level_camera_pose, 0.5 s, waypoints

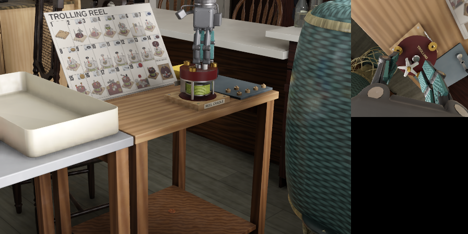R 88 326 1511, 0 100 1, 22 -1 98, 61. Camera 473, 0 33 95, 100 -1 0
R522581628500600501522499598061

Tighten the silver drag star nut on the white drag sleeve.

R522581626500600500421500561061
